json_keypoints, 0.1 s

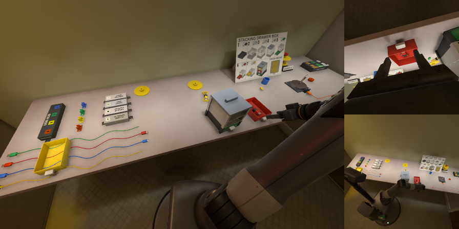R 505 -337 79, 53 26 -81, -44 90 0, 65. Base. Camera 17 159 613, 64 6 -77, 9 -100 0
{"arm": {"points": [441.7, -367.8, 176.3, 524.0, -374.9, 79.4, 486.8, -298.5, 79.5]}, "base": [0.0, 0.0, 0.000]}

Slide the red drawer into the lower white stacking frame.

{"arm": {"points": [443.0, -366.2, 153.7, 521.1, -364.7, 56.8, 492.2, -305.3, 56.9]}, "base": [0.1, -0.1, 0.000]}
